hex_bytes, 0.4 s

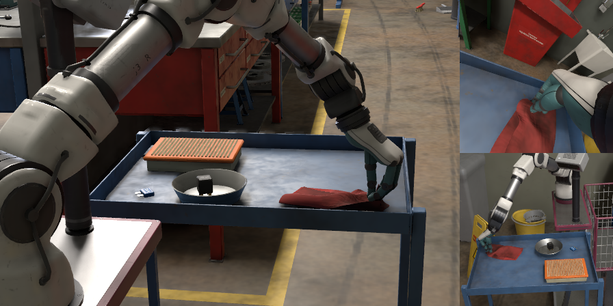R 261 551 1353, -11 99 6, 88 12 -47, 0, tips 14 39 126, 17 54 126, 5 46 124, -13 47 121. Camera 576, -1 32 95, 100 3 0

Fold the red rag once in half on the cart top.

7977EB76C8F18017FEFED800800800800800800800800800800800800
